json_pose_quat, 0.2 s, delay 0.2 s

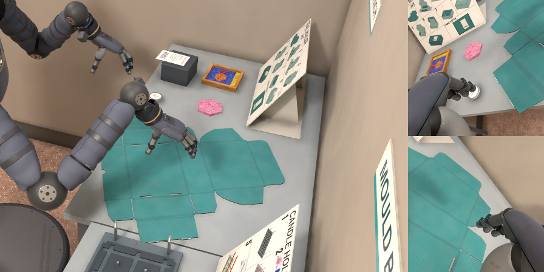R 575 -205 912, 0 0 -100, 100 0 0, 96, tips 15 -12 123, 21 106 124, 4 106 125, -13 107 122, -28 104 102. L 429 197 922, 0 0 -100, -100 0 0, 96, tips 15 12 123, 21 -106 124, 4 -106 125, -13 -107 122, -28 -104 102. Base. Camera 375 -1282 1838, 21 76 -62, 98 -18 11
{"right": {"position": [0.575, -0.205, 0.912], "rotation": [0.000, 0.707, 0.707, 0.000], "gripper": 0.096, "thumb": [0.015, -0.012, 0.123], "index": [0.021, 0.106, 0.124], "middle": [0.004, 0.106, 0.125], "ring": [-0.013, 0.107, 0.122], "little": [-0.028, 0.104, 0.102]}, "left": {"position": [0.429, 0.197, 0.922], "rotation": [0.000, -0.707, 0.707, -0.001], "gripper": 0.096, "thumb": [0.015, 0.012, 0.123], "index": [0.021, -0.106, 0.124], "middle": [0.004, -0.106, 0.125], "ring": [-0.013, -0.107, 0.122], "little": [-0.028, -0.104, 0.102]}, "base": [0.000, 0.000, 0.000]}

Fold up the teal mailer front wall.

{"right": {"position": [0.575, -0.206, 0.876]}, "left": {"position": [0.429, 0.197, 0.885], "rotation": [0.000, -0.707, 0.707, 0.000]}}
